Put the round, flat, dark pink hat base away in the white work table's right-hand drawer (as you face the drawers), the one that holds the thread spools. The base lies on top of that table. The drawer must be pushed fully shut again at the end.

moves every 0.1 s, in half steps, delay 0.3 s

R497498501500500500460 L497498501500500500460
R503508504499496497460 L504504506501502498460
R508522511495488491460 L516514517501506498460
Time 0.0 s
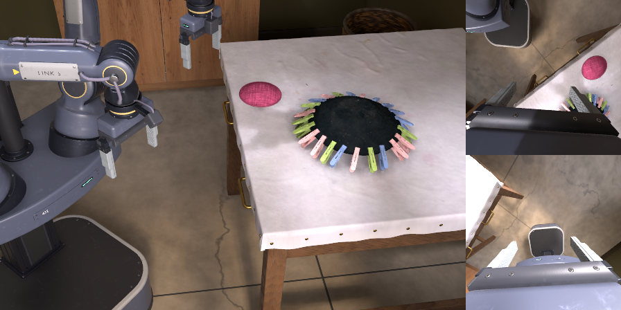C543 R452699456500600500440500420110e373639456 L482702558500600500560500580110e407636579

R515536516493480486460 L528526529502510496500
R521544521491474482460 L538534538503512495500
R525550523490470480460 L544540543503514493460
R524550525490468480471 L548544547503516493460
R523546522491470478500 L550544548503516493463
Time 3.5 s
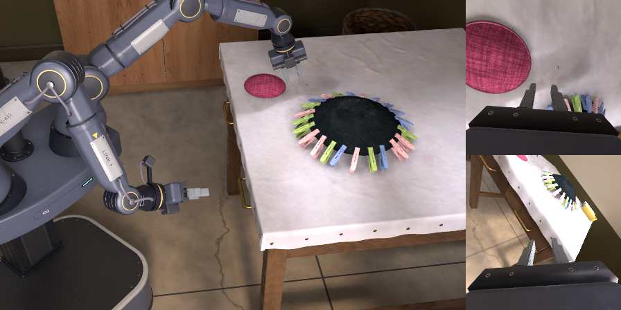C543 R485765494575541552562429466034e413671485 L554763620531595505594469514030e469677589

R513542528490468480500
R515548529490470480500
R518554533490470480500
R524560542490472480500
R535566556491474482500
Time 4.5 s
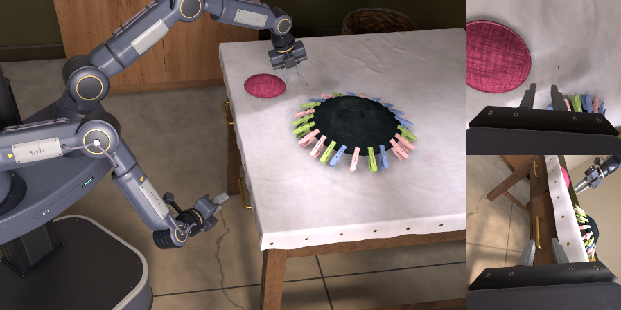C543 R500794517553530579542410506034e426712488 L554763620531595505594469514030e469676589

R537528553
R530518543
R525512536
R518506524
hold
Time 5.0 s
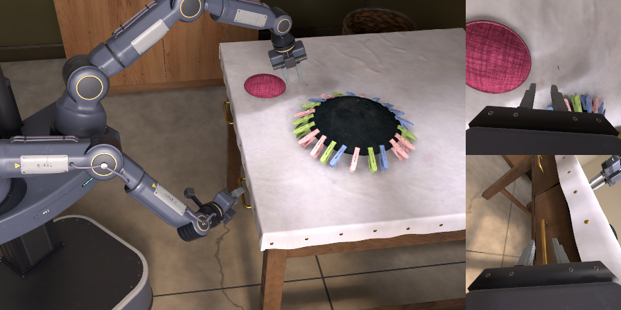C543 R510805534553530580542409506034e424732490 L554763620531595505594469514030e469676589

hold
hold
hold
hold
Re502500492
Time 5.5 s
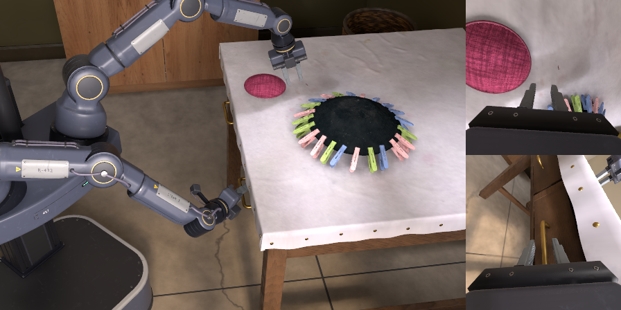C543 R513806537553530579542409506034e423736490 L554763620531595504594469514030e469676589

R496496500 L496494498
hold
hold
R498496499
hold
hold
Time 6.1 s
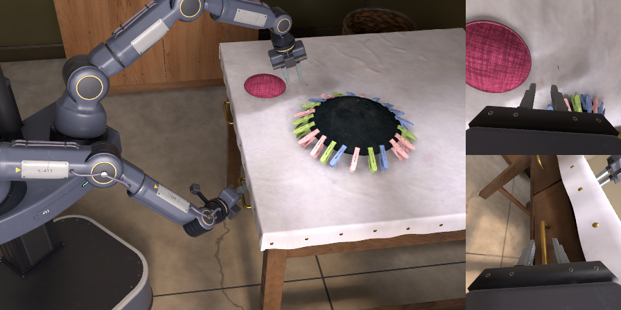C543 R513806537553530579542409506034e424735490 L554762620531595504594469514030e469676589

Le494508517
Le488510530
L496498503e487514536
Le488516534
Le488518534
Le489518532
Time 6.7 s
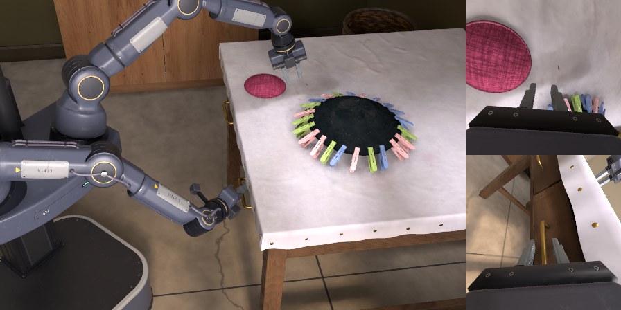C543 R513806537553530579542409506034e424734490 L554762620531595505594469514030e466677593

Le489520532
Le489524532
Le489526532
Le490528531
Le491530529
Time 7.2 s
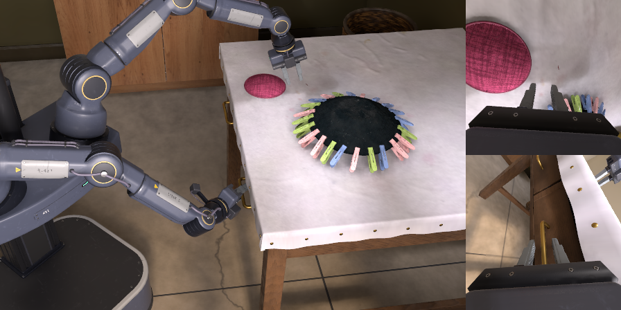C543 R513806537553530579542409506034e424735490 L554762620531595505594469514030e463681602

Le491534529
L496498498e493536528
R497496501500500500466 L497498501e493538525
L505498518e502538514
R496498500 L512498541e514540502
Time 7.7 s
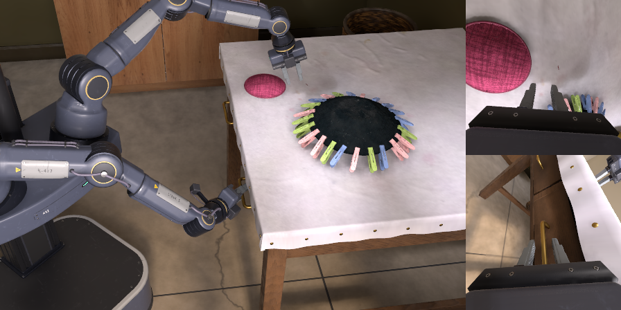C543 R513806537553530579542409506034e424735490 L554762620531595505594469514030e459688610

L515512552e525548494
R496498498 L514530551
L509540533
L499538515
L480524500
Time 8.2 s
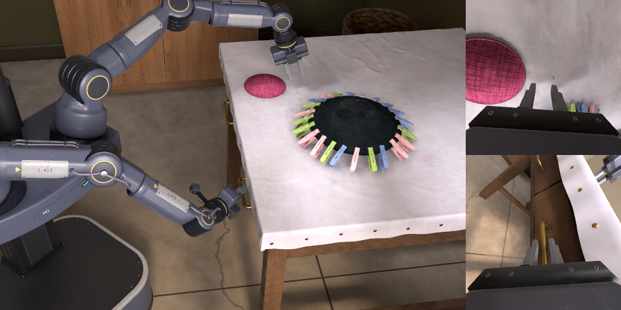C543 R513805537553530579542409506010e424734490 L557765630531595504594469514030e462699611

L456510495
L439498493
R494500499 L434498491
R478500496 L434500491
R452500493 L436500490
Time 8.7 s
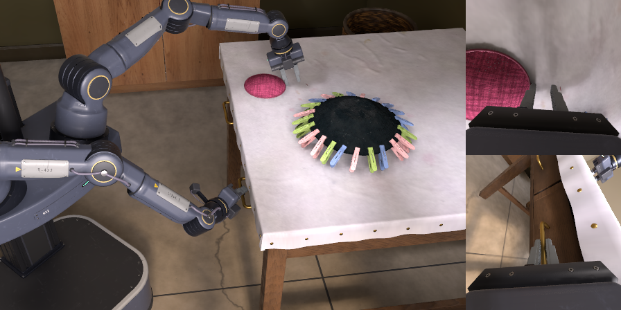C543 R513805537553530579542409506010e424734490 L550771631531595505594468514029e456697616

R426500489 L440500491
R407500487 L446498492e465478514
R396500486 L461480495
R394500485 L475460497499500497500
R394500485 L473448496502500486500
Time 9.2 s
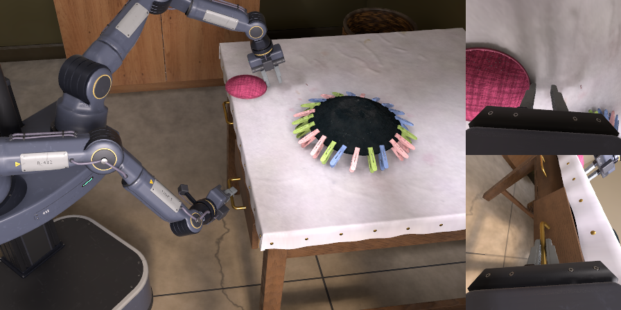C543 R499805535554530579541409506010e425722493 L535771628531595505594468514030e444686621

R396500486 L458456496503500475500
R394500485e496484514 L443464493504500469500
R393500487e496490514 L437470492504500464500
R394500485 L435480492505500462500
R393500487 L432492490506500463500
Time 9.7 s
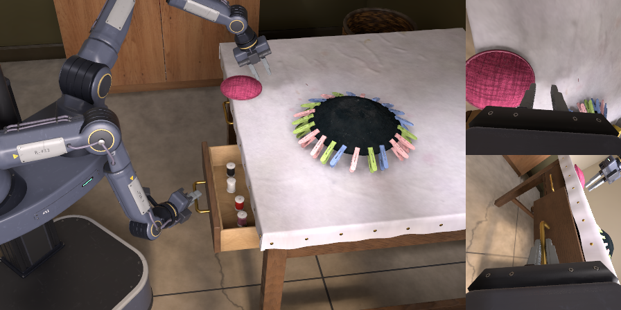C543 R473805531554530578542409506010e424712496 L526761627545589507588454513030e429673620

R404500488 L433502486505502467500
R418500490 L439502484501502470500
R431500492 L442500488501502470500e527468453
R442500492 L435498492505500467500e517488477
R459500494 L430498493506500463500e510506502
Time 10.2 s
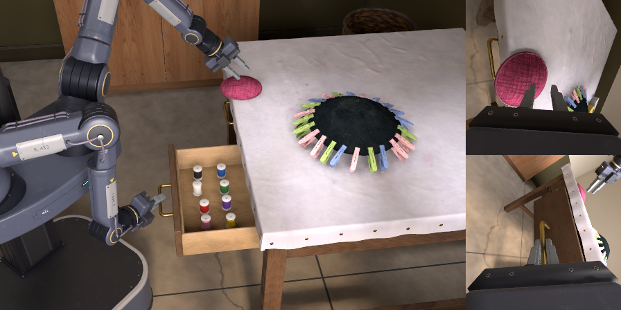C543 R448805527554530578542409506010e424711497 L509760624570571510570429510030e423655607

R477500498 L428500493506500463500e509524524
L437508492505500462500e512544545
L455520492505500462500e516570565
L474530494504500464500e519592573
L490534498505500467500e519600568
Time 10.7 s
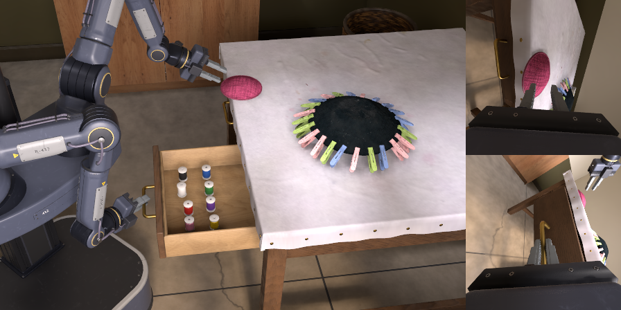C543 R440805526554530579542409506010e424713497 L492760622588545513545411507030e426657608

L496534498505500471500
L499526497503500479500
L498516499502500487500
L498506499
hold
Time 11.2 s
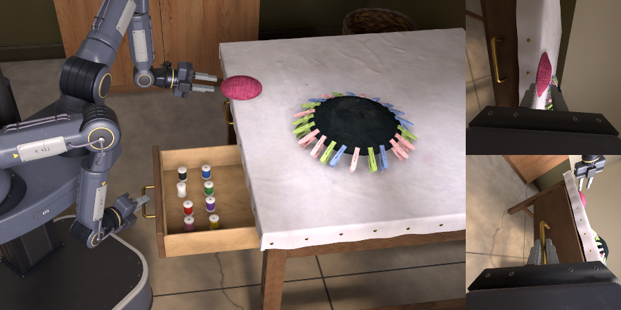C543 R440805526554530579542409506010e424713497 L489769622597520514520402503030e430679624

hold
L519502502
L535506505
L539506505
L531504504
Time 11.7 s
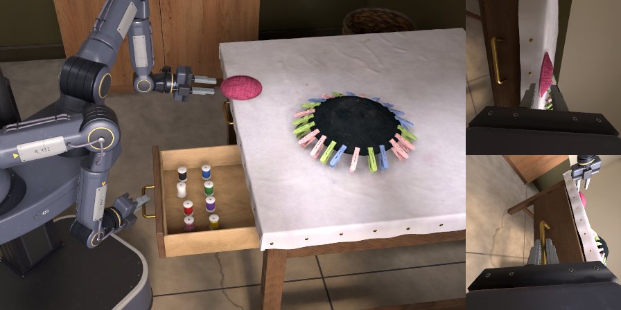C543 R440805526554530579542409506010e424713497 L490770622597518514518402503030e430682625

L519502502
hold
hold
hold
L498480499501500498494
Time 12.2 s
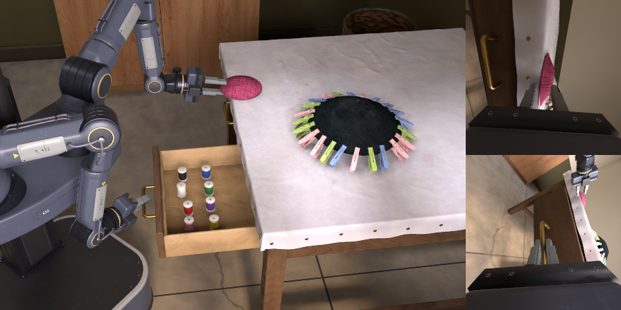C543 R440805526554530579542409506010e424713497 L497771623597518514518402503030e433684625

L502460501
L506450501
L509450500
L513452500499500502500
L517452501499500502494
L522456501500500504500
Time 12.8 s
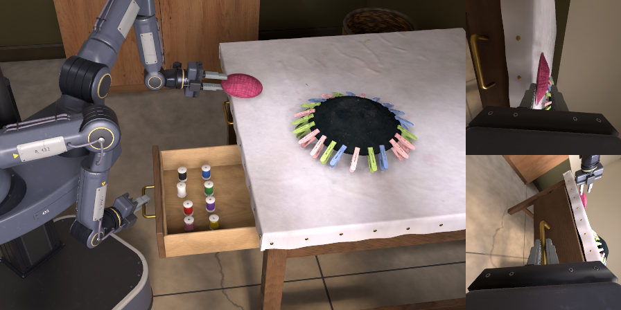C543 R440805526554530579542409506010e424713497 L498764623597517514517401502024e433675620

L525458503499500506494
L527458504498500508500
L527462504498500508496
L525468503500500509500
L521474503498500508497
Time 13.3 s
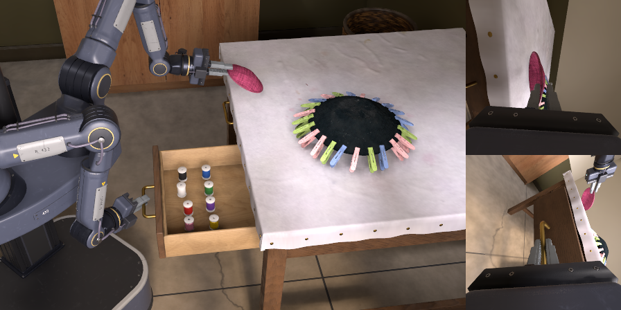C543 R440805526554530579542409506010e424713497 L504753624597521514521402503012e432662610

L513484502
hold
hold
L497498501502500501497
Le495500506
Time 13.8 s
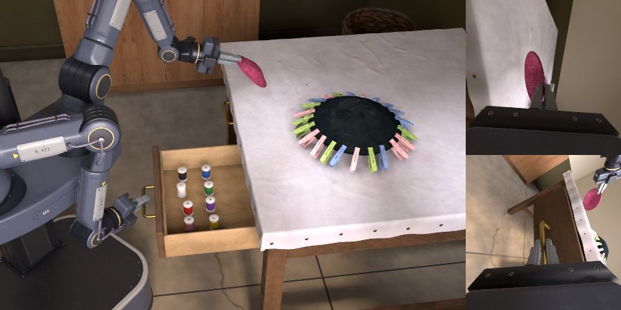C543 R440805526554530579542409506010e424713497 L509747625595527514527404505004e432656604

hold
L496498498500500500504
L497496492500500500508
L494490475498500504500
L490484451498500510500
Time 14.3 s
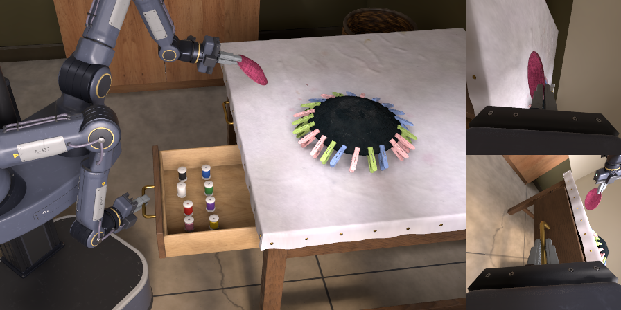C543 R440805526554530579542409506010e424713497 L509747625595528514528404504003e431656605

L487478425498498514500
L482474407498498519500
L480472398497498521500
L478474392498498519500
L476482391498500514500
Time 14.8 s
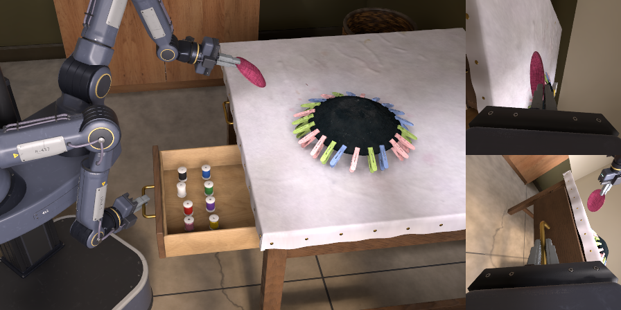C543 R440805526554530579542409506010e424713497 L507743613592535514535406506003e429647593

L475488389498500513500
L475494389498500510500
L473500392497500507500
L472506391
L472512391499500502500
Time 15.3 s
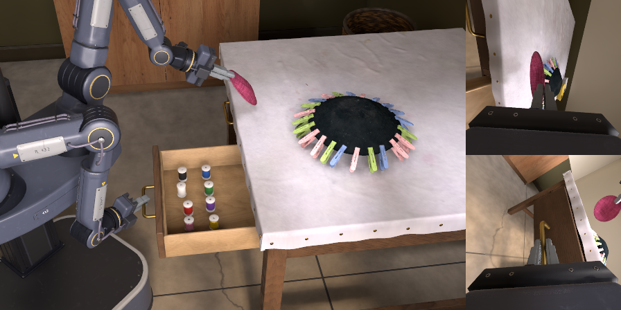C543 R440805526554530579542409506010e424713497 L502739585586549515548413508003e422637577

L472520391e579542544
L472526396e619566543
L477536403e661596525
L483544406501500498500e680618488
L491558412502500496500
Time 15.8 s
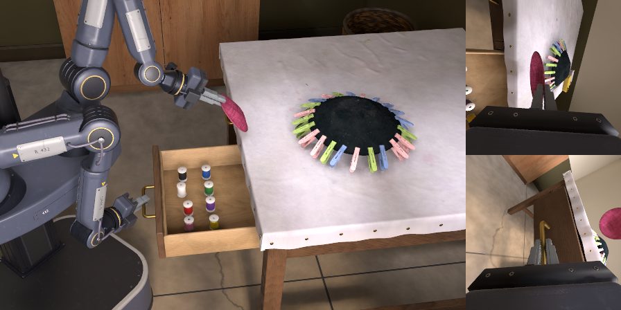C543 R440805526554530579542409506010e424713497 L495742556585551514550414509003e436645584

L496570419501502494500
L501582428502502492500
L505586438502502492500e586638412
L509592443501502494500e558620415
L513592449501502494500e534594410
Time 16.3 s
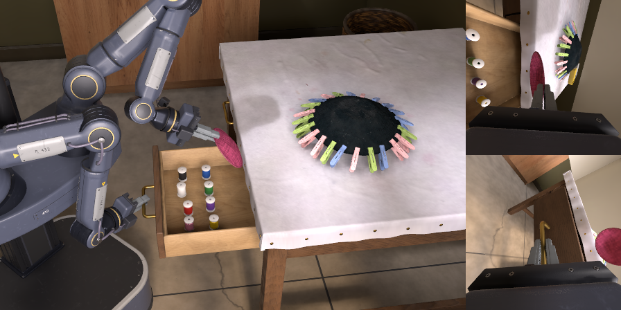C543 R440805526554530579542409506010e424713497 L493757533586549513549413508003e477679570

L520586454502502492500
L528576464502500492500
L539554483500500491500
L546538495501502489500
L546524502501502489500e502524505
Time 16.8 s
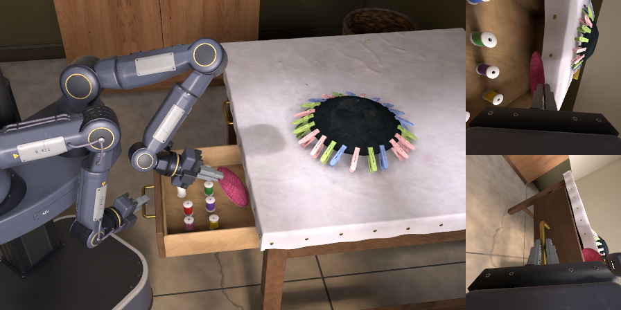C543 R440805526554530579542409506010e424713497 L498781520590542513542409506003e487704550

L538516505502500492500
L522508504500500496500
hold
hold
hold
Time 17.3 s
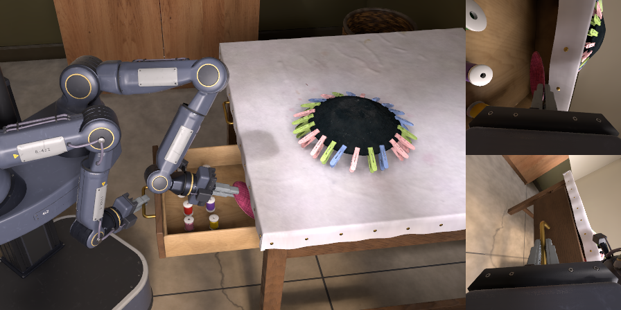C543 R440805526554530579542409506010e424713497 L509789519593535513534406505003e488710549

L498498499501500498540
L498498499501500498540
L498498499500500500540
L497498501500500500540
L497498501500500500540
L498498499500500500540
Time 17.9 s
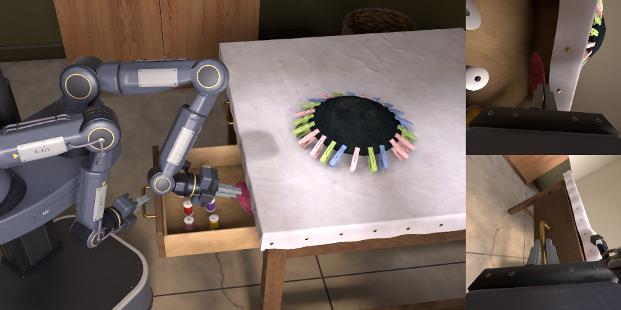C543 R440805526554530579542409506010e424713497 L509789519593534513534406505004e488710549

L498498499500500500533
hold
hold
hold
hold
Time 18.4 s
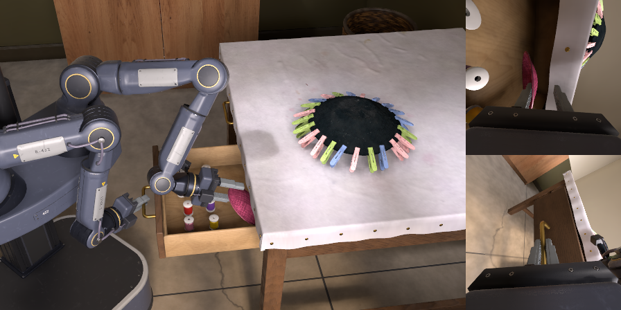C543 R440805526554530579542409506010e424713497 L509789519593534513534406505051e488710549

hold
hold
L492500498499500506500
L486506498497500516500
L481510498496500522500
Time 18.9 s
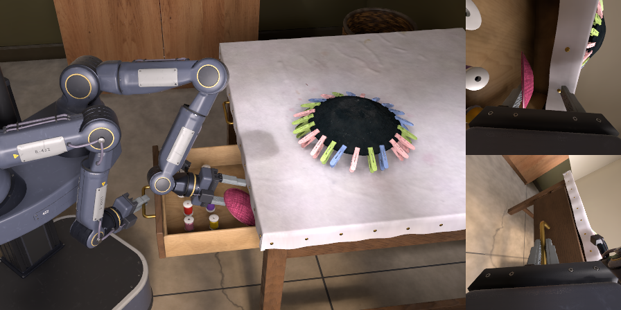C543 R440805526554530579542409506010e424713497 L509789519593534513534406505072e488710549

L481514498496500527500
L483520499497500530500
L487526498497500530500e497484530
L492532498497500530500e498490532
L496532498495500529500
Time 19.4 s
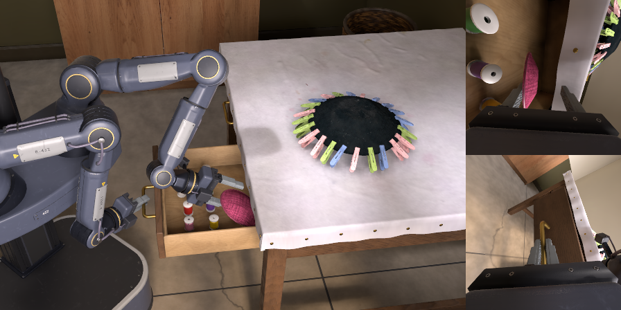C543 R440805526554530579542409506010e424713497 L506793518584553512552415508072e487704554

L500532500495500529500
L502532501495500529500
L502532501495500529500
L500530500496500527500
L486520498497500521500e498502514
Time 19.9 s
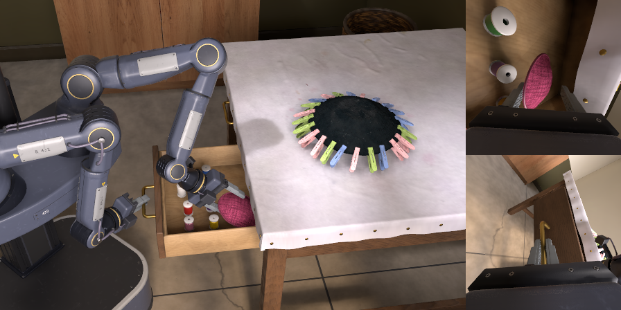C543 R440805526554530579542409506010e424713497 L505802518568573510572432511072e486701561

L469510496498500513500
L461504495499500506500
L465502495500500504500
L477500498
hold
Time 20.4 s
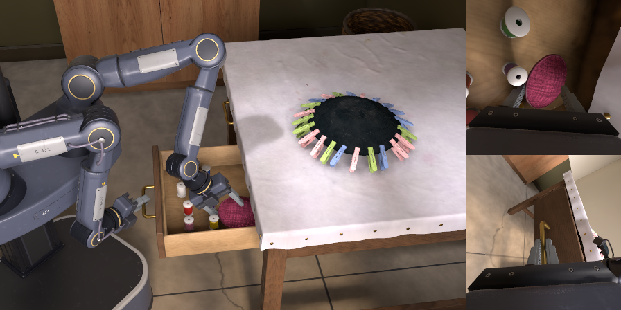C543 R440805526554530579542409506010e424713497 L501807518555583508582444512072e486701563

hold
L498498499
L498496499
L498478499
L497454501e490462511
L496432500e484442515
R500500500 L497414501e476424518
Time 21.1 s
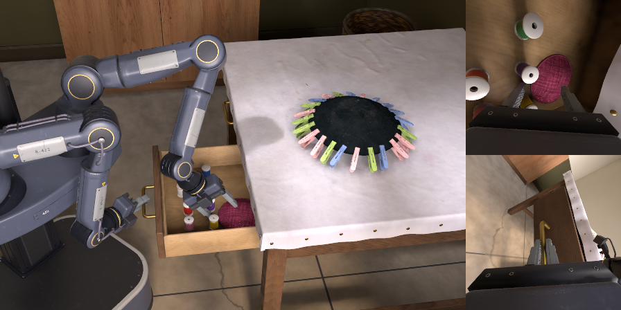C543 R440805526554530579542409506010e424713497 L498807517554584508583445512072e486700563

R519500502 L496404498e468414516
R543500507 L494398499501500498500e460412514
R571500509 L490398498500500496500e454412514
R587500512 L490398498500500496500e449416514
R598500513 L492408498500500496500e449426514
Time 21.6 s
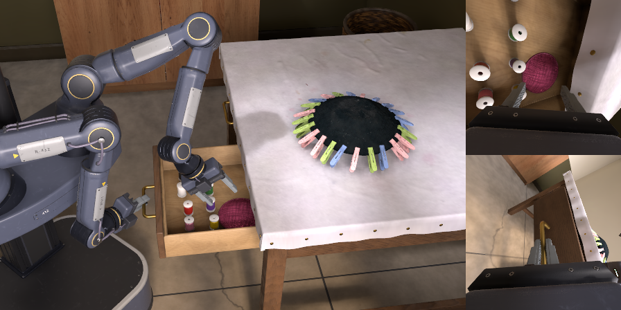C543 R442805527553530579542409506010e424712497 L497787517554584508583445512072e479681567

R598500513 L494420499502500496500e452438513
R598500513 L494440499502500496500
R600500514 L496456500
R600500514 L497476501
R600500514
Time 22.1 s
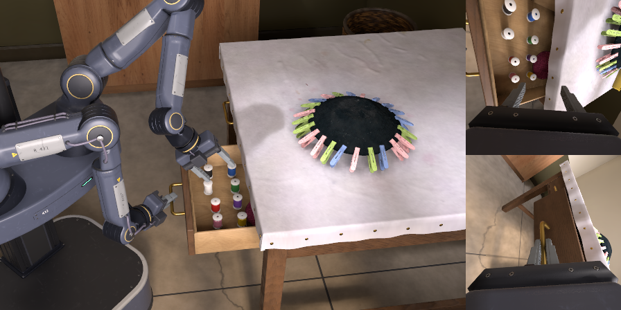C543 R465805530553530580542410506010e424711496 L495763517557581508581442511072e466662570

R596500512 L498498499
R596500512
R590500511
R583500511 L498498499
R569500508
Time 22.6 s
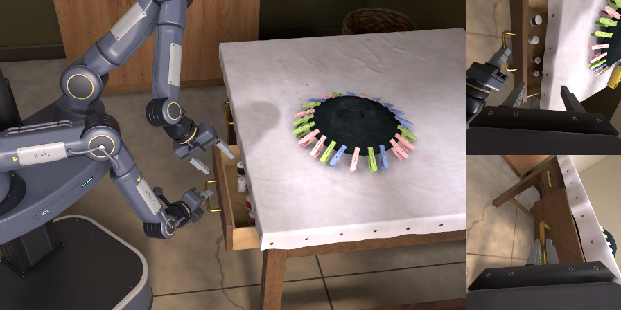C543 R491805534552530580542410506010e425719493 L495759517558581508580441511072e464660570

R552500507
R538500505
R530500503
R519500502
hold
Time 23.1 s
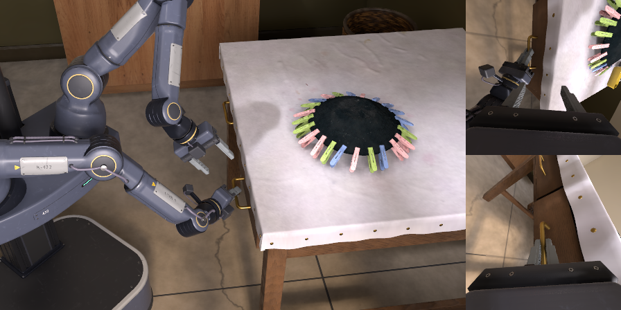C543 R510805536552530580542410506010e424732489 L495759517558581508580441511072e464660570

hold
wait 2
R502500501500502500524
hold
hold
R500498500
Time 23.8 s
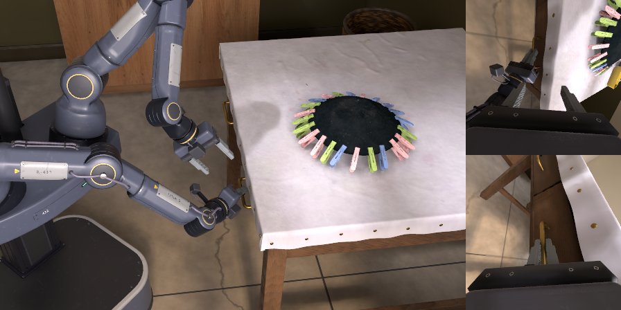C543 R513805537552530580542410506010e424735489 L495759517558581508580441511072e464660570

hold
hold
R493494492
R481488475
R469482459
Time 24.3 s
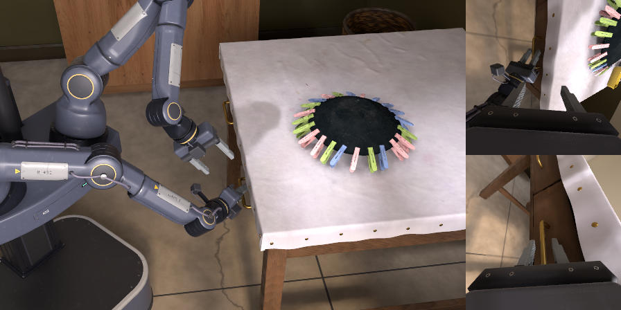C543 R513806537553530579542410506034e424735489 L495759517558581508580441511072e464660570

R458478445e509440495
R454474438
R455474441
R461478451
R470484461
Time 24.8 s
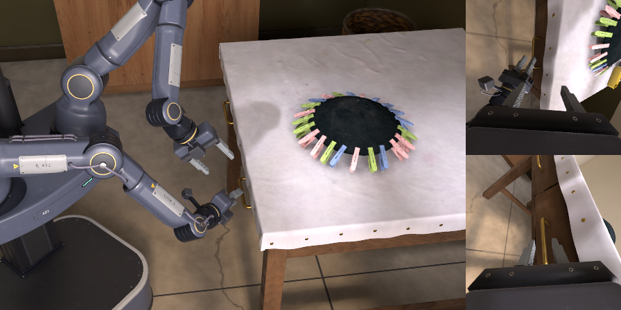C543 R505801526553530579542410506034e426722488 L495759517558581508580441511072e464660570

R481490475
R490494489
R495498496
hold
hold
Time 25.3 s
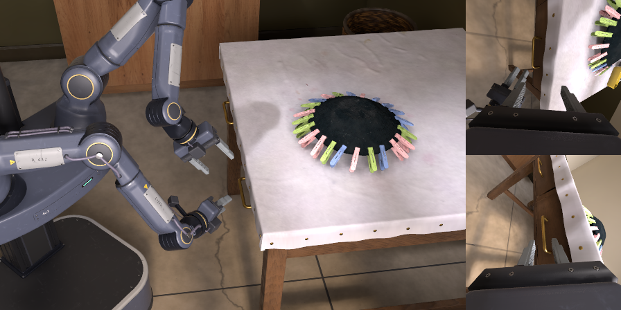C543 R499798517553530579542410506034e427715485 L495759517558581508580441511072e464660570

hold
hold
hold
hold
hold
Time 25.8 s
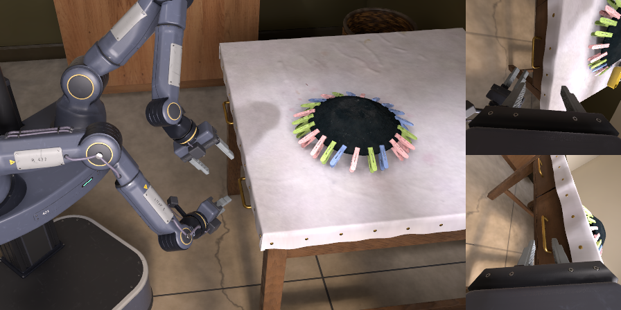C543 R499798517553530579542410506034e427715484 L495759517558581508580441511072e464660570

hold
hold
hold
hold
hold
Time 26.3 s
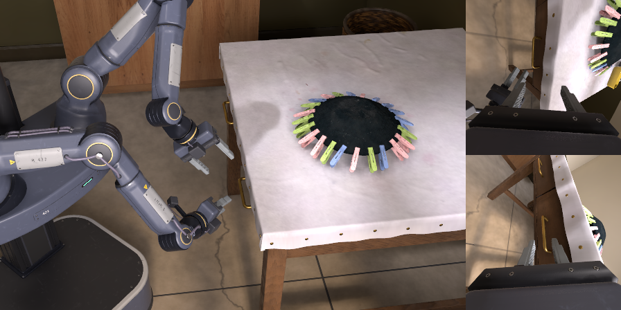C543 R499798517553530579542410506034e427715484 L495759517558581508580441511072e464660570

done
